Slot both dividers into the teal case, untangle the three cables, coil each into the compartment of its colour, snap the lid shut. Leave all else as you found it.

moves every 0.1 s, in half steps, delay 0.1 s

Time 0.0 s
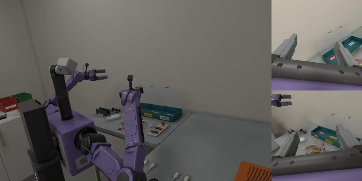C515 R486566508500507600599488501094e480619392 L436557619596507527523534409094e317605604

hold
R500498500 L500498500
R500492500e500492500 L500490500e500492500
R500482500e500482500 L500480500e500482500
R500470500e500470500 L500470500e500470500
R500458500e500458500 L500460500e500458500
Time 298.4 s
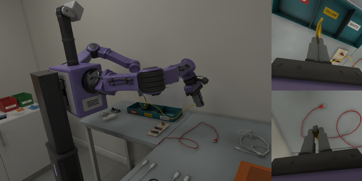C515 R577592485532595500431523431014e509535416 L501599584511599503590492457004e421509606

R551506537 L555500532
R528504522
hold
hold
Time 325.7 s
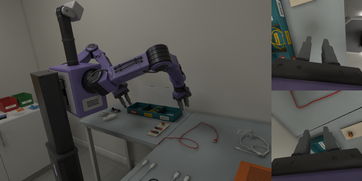C515 R564609520519595523411527462034e520519440 L477603539535593491419526448029e421511608

R566536380510572520500 L542558371476466505500
R567544382510572520500 L542558371476466505500
R569548383509570519500 L542558371476466505500
R567550385509570519500 L542560371476466505500
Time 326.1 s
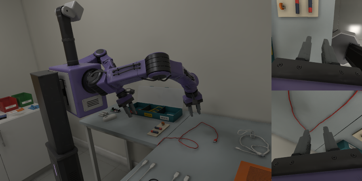C515 R575613501517596521402517501034e517526430 L484612519534593486429516431029e436523596

R566550383509570519500 L543560372476466505500
R564550387509570519500 L541558376476466505500
R558544399508562514500 L537550391479470505500e526594424
R547534419505550511500 L530538412484476505500e517588438
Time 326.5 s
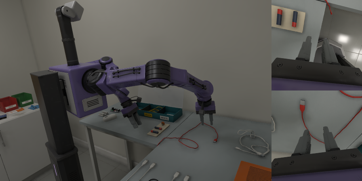C515 R585621484515597520408506538034e516532427 L490622499534592481443504418029e445536582

R531522448503532508500 L519524444e507566463
R517510473
L503506490
R500500497500502500500
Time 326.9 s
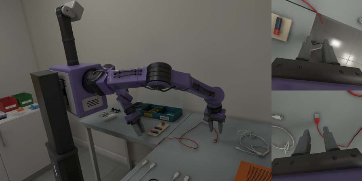C515 R591626473514597520418500557034e517534428 L494626488534592478451497413029e447547574

hold
hold
hold
hold
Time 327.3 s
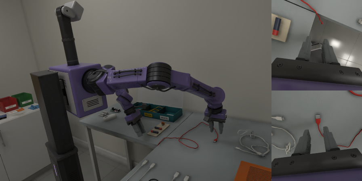C515 R591626473514597520419500558034e517534428 L494627488534591478451497413029e447548574

R479492505495472494490 L495490524502500499500
R460486509488444487500 L486478549503502498500
R439480512481418481500 L480462584506502498500
R429476515479406478500 L472450607507504500500
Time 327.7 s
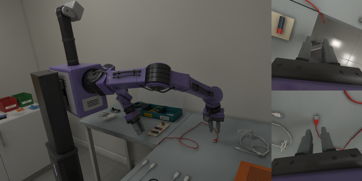C515 R588625473514597519410505544024e516534426 L493625492534591479451498413029e447547576

R425478515479400478500 L469444624507504500500
R421482518478396479500 L466440631509504499500
R413488516478396479500 L464442635509504499500
R406492517476396480500 L463444636510506500500
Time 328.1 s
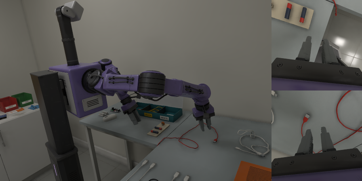C515 R576622475516597515402518491024e509539416 L488617510535592482449502414029e441538591

R399496514476396480500 L461452637510506500500
R397498511474398482500 L458458639511506502500
R394502508474398482500 L455470642511506502500
R391506507473398483500 L450476642512506503500
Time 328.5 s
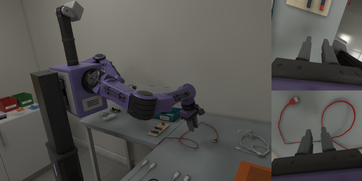C515 R561621478518597513424522439024e499554408 L483609531535593485447507416029e429530608

R383514506474398484500 L449484644512506503500
R372522504472398486500 L449486644512506503500
R365528504472396488500 L449490644512506503500
R364530503472398488500 L449490644512506503500
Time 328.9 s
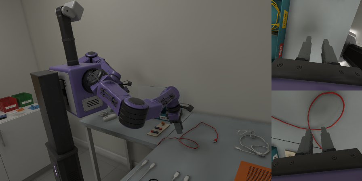C515 R543624479521597509470516406024e490558403 L475606554534594490444511418029e412524620

R375526504474406499500 L447492642512506503500
R394522503477422509500 L449490644512506503500
R430514502484446512500 L449490644512506503500
R461510501 L451492640511506502500
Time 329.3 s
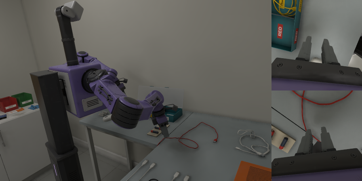C515 R524628479518598506518502402024e485556399 L468605576533594495441516421029e392521627

L455494622510506503500
L463494599508504501500
L475496565
R500500500 L487498537504502502500
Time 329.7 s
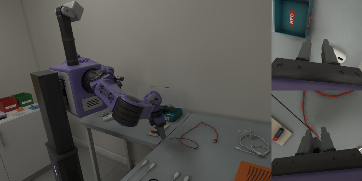C515 R521628480515599505527500404024e486555400 L461604594532595498439519423029e374522629

hold
hold
hold
hold
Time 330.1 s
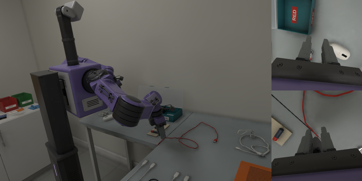C515 R521629480515599505527500404024e486555400 L460603597531595499438520424029e371523629

R498506504500486500497
R496512508499472498497
R493516510499462498500
R493518510500456497500
R493518510502456499500
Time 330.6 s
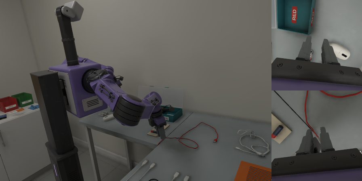C515 R520630481515599506537500407021e487554400 L460603597531595499438520424029e371522629

R494520512502456499500
R494524509502462499500
R494530509500472500500
R496536505500482500500
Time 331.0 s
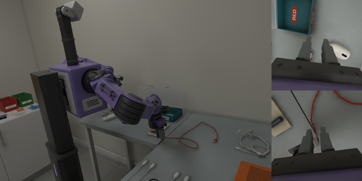C515 R519633482514599510557500418021e488553400 L460603597531595499438520424029e371522629

R500540503
R500530500
R500518500
hold
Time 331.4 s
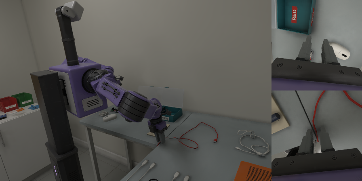C515 R519639483513599511563500423021e491552402 L460603597531595499438520424029e371522629

hold
hold
R500500500500500500479
hold
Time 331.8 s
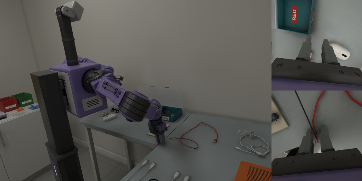C515 R519640483513599511564500423021e492552402 L460603597531595499438520424029e371522629

hold
hold
hold
hold
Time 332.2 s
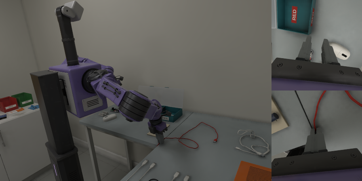C515 R519640483513599511564500423002e492552402 L460603597531595499438520424029e371522629

hold
hold
hold
R499474508498506501500
R499448516498514504500
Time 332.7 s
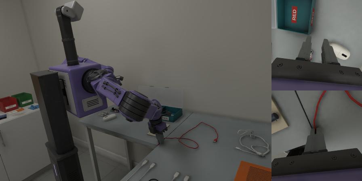C515 R519640483513599511564500423002e492552402 L460603597531595499438520424029e371522629

R498414528496522508500
R498392538495530511500
R499384550498538511500
R498386556501544509500
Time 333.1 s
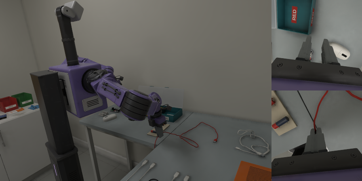C515 R519629486511599508556501417002e494552403 L460603597531595499438520424029e371522629

R497390561502548506500
R495394565504548505500
R490404571504550505500
R482416575505550504500 L500500500
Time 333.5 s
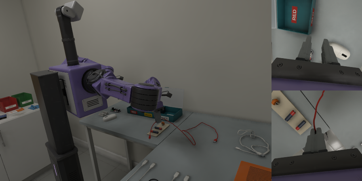C515 R519612495509599507534503406002e502546409 L460603597531595499438520424029e371522629

R473436582508550504500
R463452586511550505500
R453470591514548505500
R443484596514548505500
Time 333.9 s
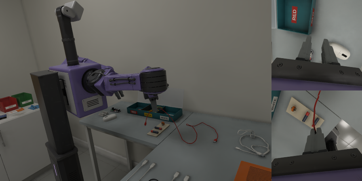C515 R515600508509599507508507401002e512535420 L460603597531595499438520424029e371522629

R437492600515548504500
R434498603516548505500
R431502602516548505500
R431506602516548505500
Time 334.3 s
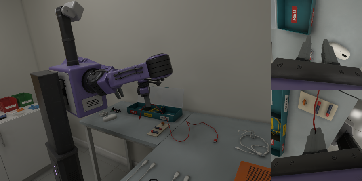C515 R507598522510599512482513403002e520525436 L460603597531595499438520424029e371522629

R428514602516548508500
R425522604516548508500
R422532606515548511500
R419540606515546511500
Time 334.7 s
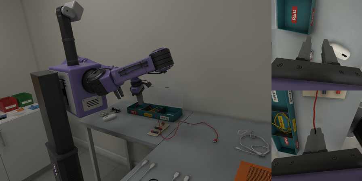C515 R496599538511598516457519412002e524523456 L460603597531595499438520424029e371522629

R426542596514540512500
R437538580513532511500
R457528553510522507500
hold
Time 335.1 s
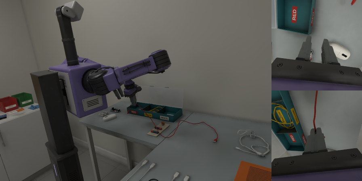C515 R485605553510597520437522425002e525526476 L460604597531595499438520424029e371522629

hold
hold
hold
hold
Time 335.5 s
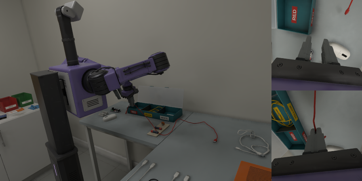C515 R482607557509597523433523429002e524529480 L460603597531595499438520424029e371522629

hold
hold
hold
R501500502
